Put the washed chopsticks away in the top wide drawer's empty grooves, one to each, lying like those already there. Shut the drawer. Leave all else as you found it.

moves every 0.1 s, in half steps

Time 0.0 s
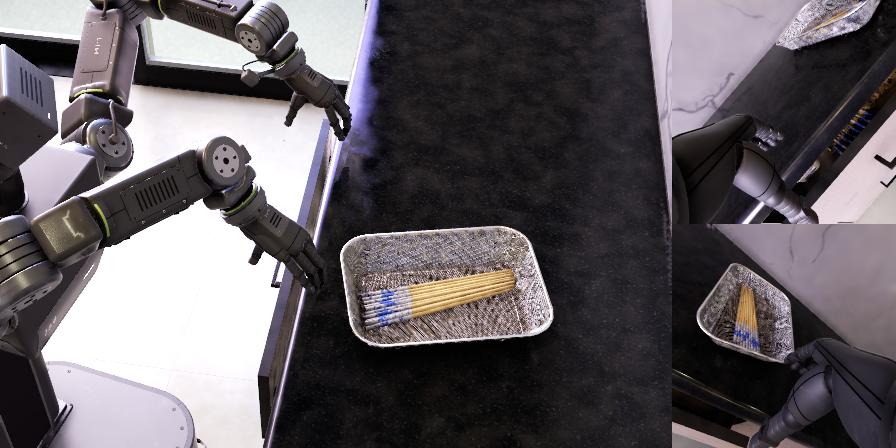C546 R486761484500600500594500467080t513490603i518589604m503590605r489590602l476588586e410710437 L494781583500600500406500533081t513510603i518411604m503410605r489410602l476412586e407743628

R498498500 L498498500
R498496500 L498496500
R496492499e502492500 L498490500e502492500
R496484499e500484500 L498482500e500484500
R497474497e500474500 L496472499e500474500
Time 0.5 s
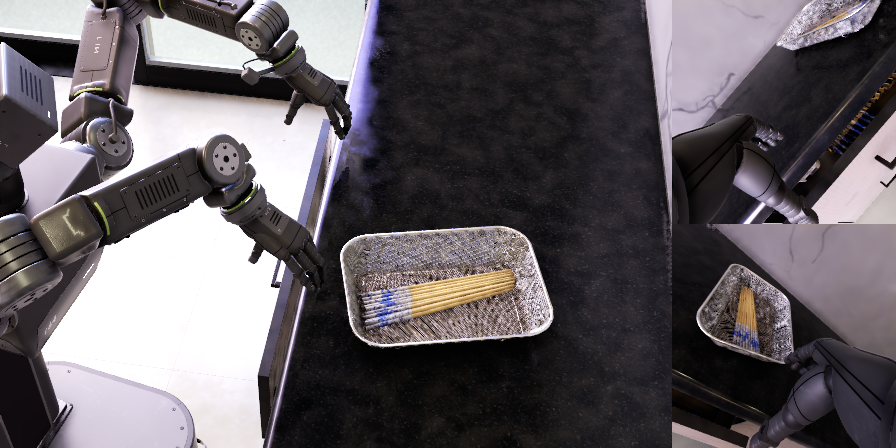C546 R486759484500600500594500467080t513490603i518589604m503590605r489590602l476588586e410708437 L494779583500600500406500533081t513510603i518411604m503410605r489410602l476412586e408742628

R499464498e502466500 L496464499e500466500
R499454498e502456500 L499454498e502456500
R498446500e502450500 L499446498e502450500
R496438499e500446502 L499438498e502446500
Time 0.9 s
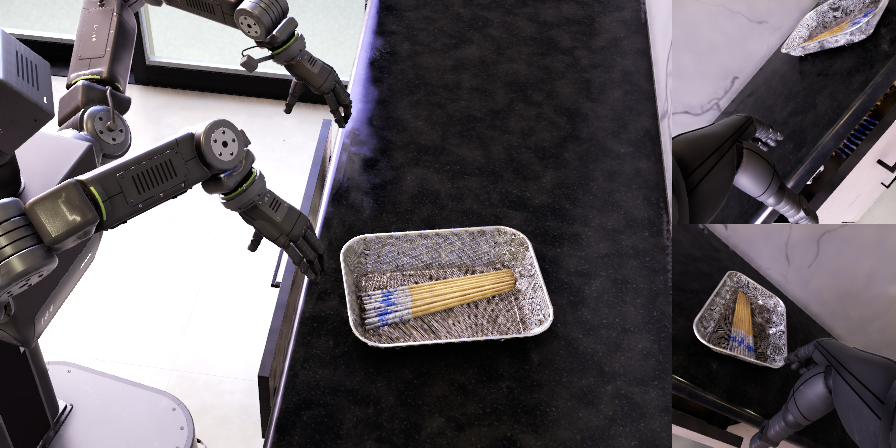C546 R486752483500600500594500467080t513490603i518589604m503590605r489590602l476588586e410702437 L494772583500600500406500533081t513510603i518411604m503410605r489410602l476412586e408735628

R496434499e500446502 L498434500e502446500
R496436499e500446502 L498436500e502446500
R498442500e502448500 L498442500e502448500
R498446500e502448500 L496446499e500448500
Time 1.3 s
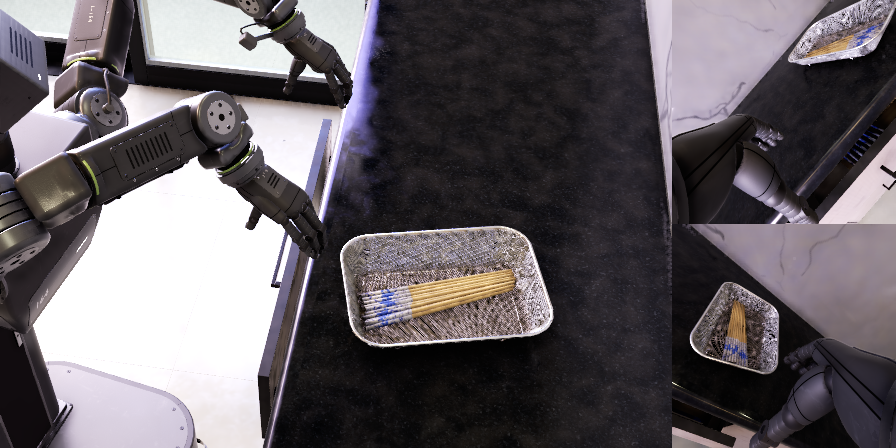C546 R486742484500600500595500467080t513490603i518589604m503590605r489590602l476588586e409692437 L494762583500600500406500533081t513510603i518411604m503410605r489410602l476412586e408726628

R498448500e502448500 L496446499e500448500
R498446500e501446502 L496444499e500448500
R497448497e502446500 L499446498e502446500
R497446497e502446500 L499446498e502446500
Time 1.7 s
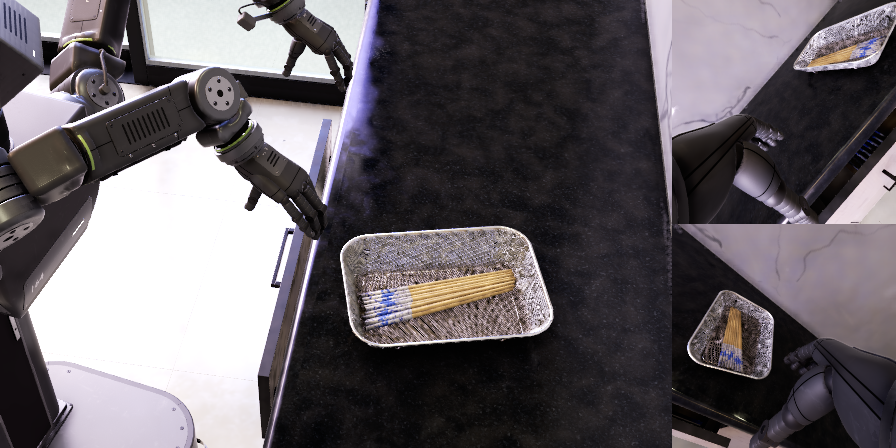C546 R486733484500600500595500467080t513490603i518589604m503590605r489590602l476588586e409683437 L494753583500600500406500533081t513510603i518411604m503410605r489410602l476412586e408717628

R497444497e500446500 L499446498e502446500
R498446500e501446502 L496446499e500446500
R498444500e501446502 L496444499e500446500
R498446500e502446500 L496444499e500446500
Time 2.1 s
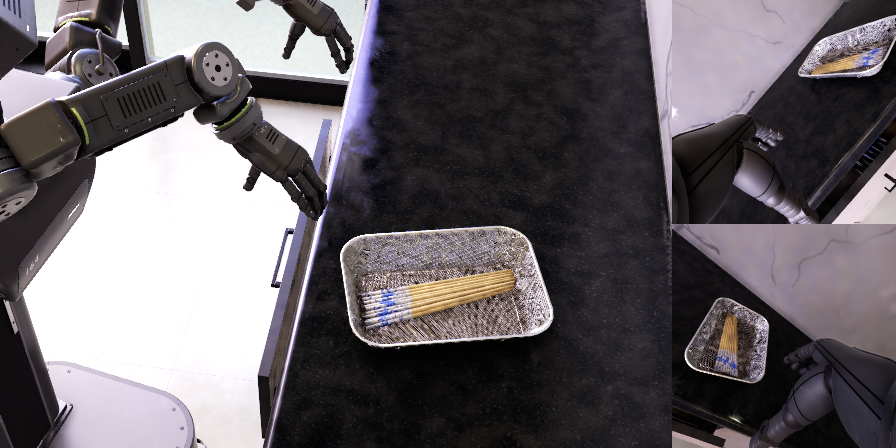C546 R486723484500600500594500467080t513490603i518589604m503590605r489590602l476588586e409674437 L494744583500600500406500533081t513510603i518411604m503410605r489410602l476412586e408708628

R496444499e502446500 L498442500e502446500
R496446499e502446500 L498444500e502446500
R496444499e500446500 L498444500e502446500
R499446498e501446502 L496446499e500446500
